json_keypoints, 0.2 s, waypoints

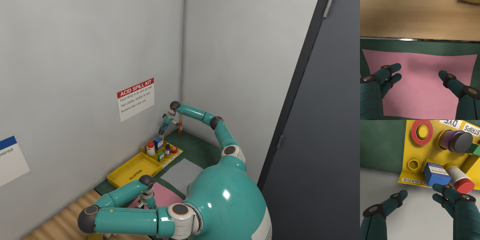R 658 -346 163, 34 13 -93, -29 96 3, 50, tips 0 -34 146, 12 33 147, -12 33 147. L 323 159 55, -2 0 -100, 100 -2 -2, 76, tips 0 47 145, 12 -46 146, -12 -46 146. Base. Camera -213 652 1117, 49 -68 -55, -80 -60 3
{"right": {"points": [616.4, -361.9, 274.0, 667.8, -379.5, 161.4, 647.6, -312.2, 163.6], "thumb": [0.0, -34.1, 145.6], "index": [11.5, 33.3, 146.7], "middle": [-11.5, 33.5, 146.9]}, "left": {"points": [326.0, 158.7, 174.5, 371.0, 158.2, 53.4, 275.4, 160.3, 55.6], "thumb": [0.0, 46.8, 145.2], "index": [11.5, -46.0, 146.5], "middle": [-11.5, -46.0, 146.5]}, "base": [0.0, 0.0, 0.000]}

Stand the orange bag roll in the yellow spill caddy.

{"right": {"points": [608.2, -415.5, 274.6, 660.6, -444.8, 165.0, 656.5, -375.1, 166.7], "thumb": [0.0, -33.5, 145.5], "index": [11.5, 33.0, 146.5], "middle": [-11.5, 33.1, 146.8]}, "left": {"points": [326.0, 158.7, 174.5, 371.3, 158.2, 53.4, 275.2, 160.3, 55.7], "thumb": [0.0, 46.9, 145.1], "index": [11.5, -45.5, 146.8], "middle": [-11.5, -45.5, 146.8]}}
